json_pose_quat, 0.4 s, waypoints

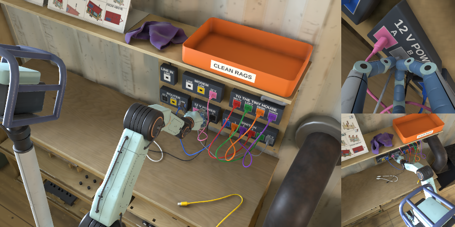R 714 22 149, 88 -1 -48, 17 -93 33, 3, tips 0 -12 146, 3 2 142, -9 8 146. Base. Camera -349 -456 1298, 61 37 -70, 52 -85 0
{"arm": {"position": [0.714, 0.022, 0.149], "rotation": [0.101, 0.845, 0.162, 0.499], "gripper": 0.003, "thumb": [0.000, -0.012, 0.146], "index": [0.003, 0.002, 0.142], "middle": [-0.009, 0.008, 0.146]}, "base": [0.000, 0.000, 0.000]}

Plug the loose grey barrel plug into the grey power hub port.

{"arm": {"position": [0.718, 0.020, 0.147], "gripper": 0.000, "thumb": [0.000, -0.002, 0.141], "index": [-0.002, -0.001, 0.138], "middle": [0.004, -0.002, 0.137]}}
